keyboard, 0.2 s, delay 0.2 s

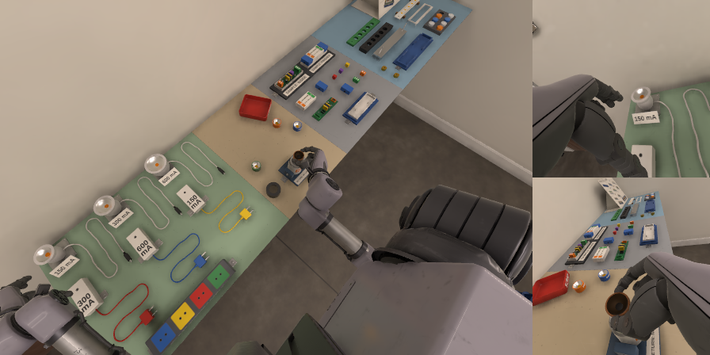R 119 667 341, -55 67 50, 73 9 68, 17, tips 10 25 124, 23 70 125, 5 45 63, -12 42 56, -28 40 51. L -599 636 -77, -12 98 15, 96 15 -25, 96, tips 15 12 123, 26 -105 124, 5 -106 125, -16 -106 122, -40 -102 103. Base. Camera 793, 0 93 36, 100 0 0

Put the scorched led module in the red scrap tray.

R> a25 f1 w41 q6 l1 x15 thumb 1 0 0 ring 0 1 0
